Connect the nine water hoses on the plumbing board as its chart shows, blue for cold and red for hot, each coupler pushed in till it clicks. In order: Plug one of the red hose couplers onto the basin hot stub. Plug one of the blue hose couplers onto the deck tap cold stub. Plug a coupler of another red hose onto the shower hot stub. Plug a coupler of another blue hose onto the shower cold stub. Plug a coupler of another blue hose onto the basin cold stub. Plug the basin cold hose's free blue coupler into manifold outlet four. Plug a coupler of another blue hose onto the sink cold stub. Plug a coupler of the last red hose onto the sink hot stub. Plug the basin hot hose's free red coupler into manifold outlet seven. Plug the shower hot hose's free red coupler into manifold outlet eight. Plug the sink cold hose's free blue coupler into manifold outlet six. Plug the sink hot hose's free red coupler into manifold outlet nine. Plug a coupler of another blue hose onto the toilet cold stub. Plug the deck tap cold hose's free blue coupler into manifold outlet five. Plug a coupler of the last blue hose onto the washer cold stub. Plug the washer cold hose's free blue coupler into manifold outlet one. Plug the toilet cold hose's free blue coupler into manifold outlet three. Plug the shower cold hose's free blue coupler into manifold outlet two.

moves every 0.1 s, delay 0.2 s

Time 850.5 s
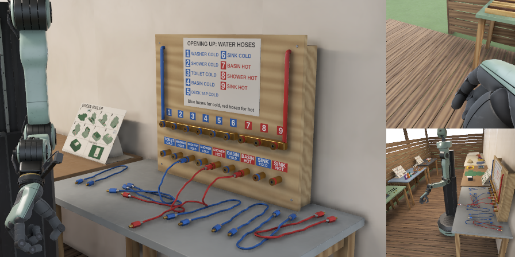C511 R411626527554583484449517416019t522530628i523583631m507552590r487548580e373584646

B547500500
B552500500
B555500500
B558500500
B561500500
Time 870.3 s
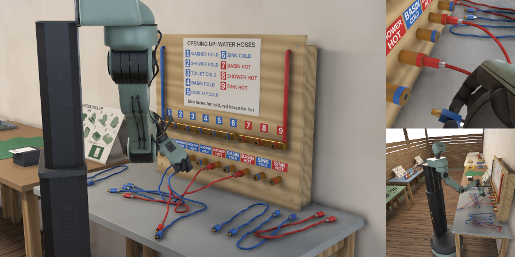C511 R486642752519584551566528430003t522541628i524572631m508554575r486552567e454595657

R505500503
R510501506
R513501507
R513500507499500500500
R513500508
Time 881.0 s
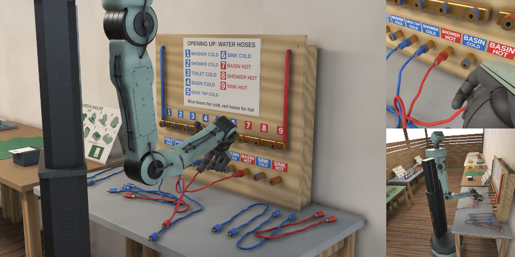C511 R509628691450585515542508590019t522530629i523583630m508552589r486548580e465594598

R511513476501466499500
R510514475501466500500
R510515474501466500500
R511516473502466499500
R512520470503467496500
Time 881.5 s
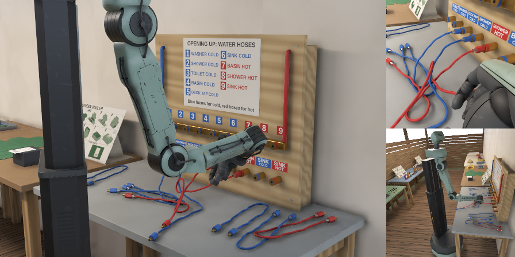C511 R515636677450586487480504598019t522530629i523583630m508552589r486548580e482589607

R512525466504470492500
R511525469504476493500
R509522478501484496500
R507517488497489500500
R504513496495490504500
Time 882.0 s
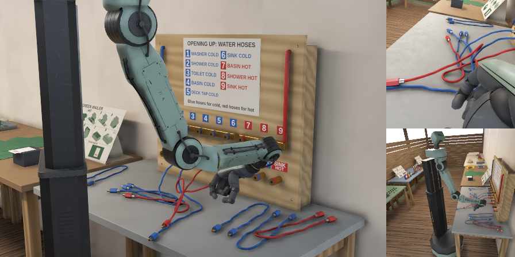C511 R522648661468591473437500578019t522530629i523583630m508552589r486548580e491586611

R503510501495490506500
R503508502495490506500
R502505499495491506500
R500500496496493507500
R498497495497495508500
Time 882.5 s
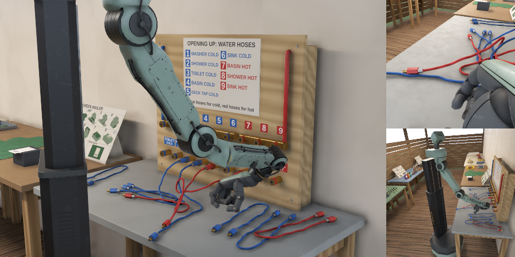C511 R523653659464584459424499565019t522530629i523583630m508552589r486548580e503577621

R498496495497496508500
R498496494497495507500
R499502493499492502500
R499508493502489498500
R499507496502492498500
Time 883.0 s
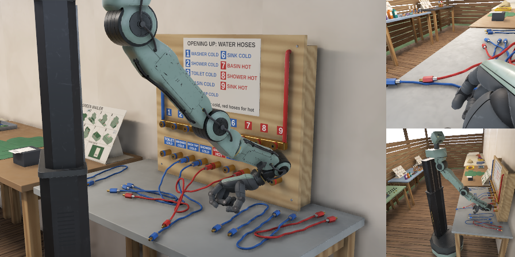C511 R522652655460577451417493556019t522530629i523583630m508552589r486548580e512568628

hold
R500500500
hold
hold
R495500497500501503500t500498500i500501500
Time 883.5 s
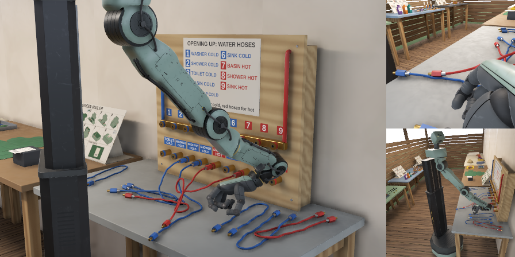C511 R522654654465579450414493550019t522530629i523583630m508552589r486548580e512568629

R490500493500502505500t500494500i500505500
R489501492501502506500t499491503i499508503
R489503493501502506500t497490509i498509508
R491504494502502504500t496490514i497508512
R493505495503502503500t498490515i498507515
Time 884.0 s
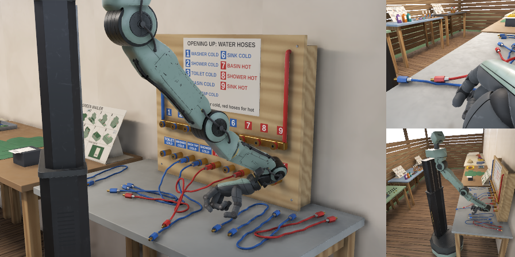C511 R517655651457576451416486552032t521521633i522592634m508552589r486548580e512569627

R495507496503502501500t501493511i499503510
R497507497503503500500i500504505
R497507498502502499500i500503502
R499505500501501498500
R496503503501502498500
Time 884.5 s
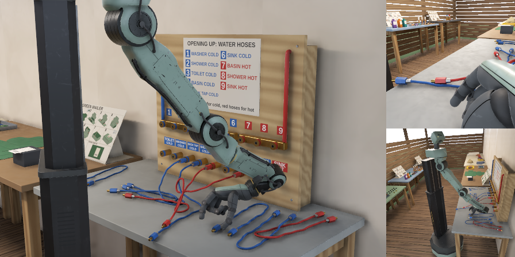C511 R514658649454577457418481555047t521511649i519601650m508552589r486548580e509573623

R493502506501504498500t499499500
R493501505501505496500
R495500503502505494500t499500500
R495501502503505493500
R495501502503505493500
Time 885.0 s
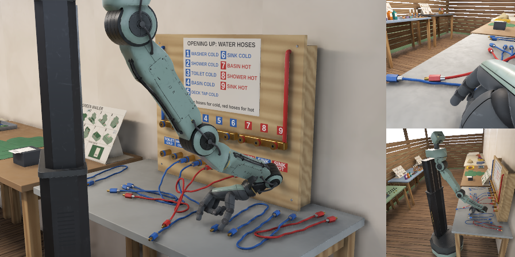C511 R512659652456582462421486560048t520510649i519602650m508552589r486548580e499580618

R495501502503505493500
R496501502502505494500
R498500501501503497500
hold
hold
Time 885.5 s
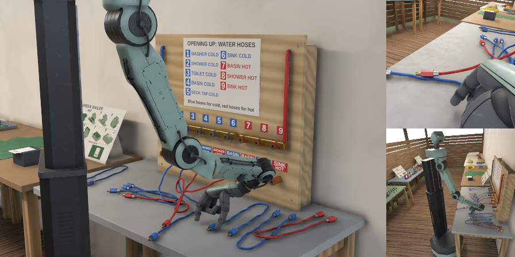C511 R510660653463588469425492566047t519511649i519602650m508552589r486548580e489587611

R501504497499500499500t500500499
R503507494498499498500t500503495i500497495
R504509492497499498500t501507487i501493489
R504511491497499499500t502509482i502491484
R505511492497499499500t501509485i502492485
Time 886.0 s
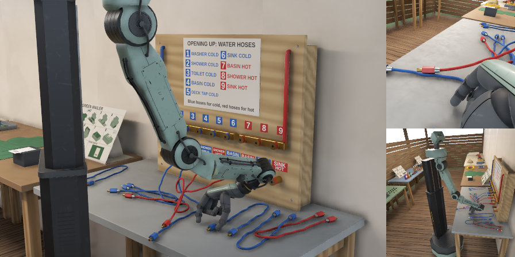C511 R512662651466588466424496565040t520516643i520597645m508552589r486548580e489586611

R506508493497499498500t501506492i502492491
R504506495t501506498i501496497
R502504498499499499500t500503500i500496500
R501502500t500501500i500496500
hold
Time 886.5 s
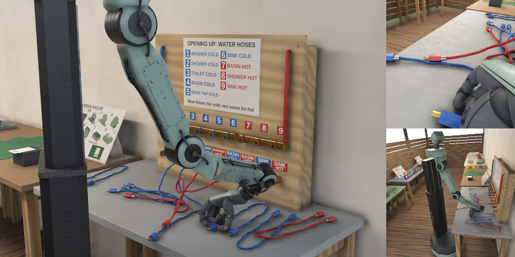C511 R514666648468587462423500564023t522527629i522586630m508552589r486548580e492585612

R500501500t500502500
Rt500503499i500497499r500500499
Rt500508498i501493498m500500497r500500497
Rt501510497i502490496m500500496r500500496
Rt500499501i500503501m499500501r500500501
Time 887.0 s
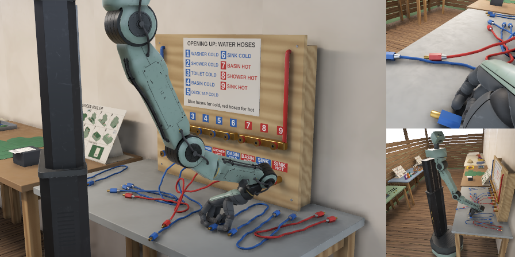C511 R514667648468587462423500564017t522530628i523580629m508552588r486549578e492585612

Ri499507502r500500503
Rt499493502
Rt500498501m500500503
Rt500499500
hold
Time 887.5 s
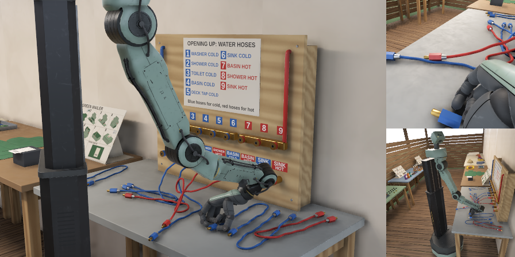C511 R514666648468587462423500564019t522529629i523583630m507552589r486549579e492585612

hold
Rt500501500i500499500
Rt500505500i500496500m500501500
Ri500495500
Ri501495500
Rt500502500i501495500
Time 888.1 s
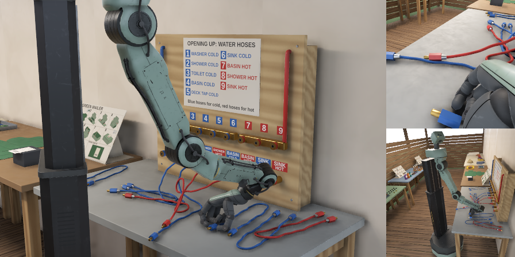C511 R514666648468587462423500564016t522532629i523581630m508552589r486549580e492585612

Ri501495500
Rt500497500i500495500
Ri500495500
Ri500495500
Ri501495500
